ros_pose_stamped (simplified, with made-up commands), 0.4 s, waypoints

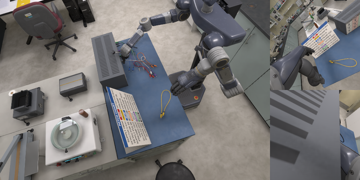R 639 -148 898, 21 18 -96, -11 -97 -20, 11, tips 17 28 106, 18 66 108, 7 44 73, -10 41 64, -21 39 57. L 377 433 1260, 0 0 -100, -100 0 0, 96, tips 15 12 123, 21 -106 124, 4 -106 125, -13 -107 122, -28 -104 102. Base. Camera 642 760 1994, -2 -47 -88, -96 27 -12
right_pose: {position: {x: 0.6389, y: -0.1480, z: 0.8981}, orientation: {x: -0.988, y: 0.065, z: -0.097, w: 0.097}}
right_gripper: {position: 0.0115}
right_thumb: {thumb_x: 0.0174, thumb_y: 0.0283, thumb_z: 0.1063}
right_index: {index_x: 0.0179, index_y: 0.0658, index_z: 0.1078}
right_middle: {middle_x: 0.0067, middle_y: 0.0439, middle_z: 0.0731}
right_ring: {ring_x: -0.0096, ring_y: 0.0409, ring_z: 0.0636}
right_little: {little_x: -0.0211, little_y: 0.0386, little_z: 0.0571}
left_pose: {position: {x: 0.3768, y: 0.4327, z: 1.2602}, orientation: {x: 0.707, y: -0.707, z: 0.000, w: 0.001}}
left_gripper: {position: 0.0960}
left_thumb: {thumb_x: 0.0150, thumb_y: 0.0120, thumb_z: 0.1231}
left_index: {index_x: 0.0211, index_y: -0.1057, index_z: 0.1242}
left_middle: {middle_x: 0.0040, middle_y: -0.1062, middle_z: 0.1253}
left_ring: {ring_x: -0.0125, ring_y: -0.1069, ring_z: 0.1215}
left_little: {little_x: -0.0281, little_y: -0.1044, little_z: 0.1022}
base: {forward: 0.0000, left: 0.0000, turn_left: 0.000}

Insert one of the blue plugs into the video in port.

right_pose: {position: {x: 0.5998, y: -0.1447, z: 0.9276}, orientation: {x: -0.990, y: 0.043, z: -0.096, w: 0.095}}
right_gripper: {position: 0.0083}
right_thumb: {thumb_x: 0.0174, thumb_y: 0.0313, thumb_z: 0.1053}
right_index: {index_x: 0.0179, index_y: 0.0628, index_z: 0.1068}
right_middle: {middle_x: 0.0060, middle_y: 0.0438, middle_z: 0.0728}
right_ring: {ring_x: -0.0096, ring_y: 0.0406, ring_z: 0.0665}
right_little: {little_x: -0.0204, little_y: 0.0387, little_z: 0.0588}
left_pose: {position: {x: 0.3766, y: 0.4327, z: 1.2602}, orientation: {x: 0.707, y: -0.707, z: 0.000, w: 0.001}}
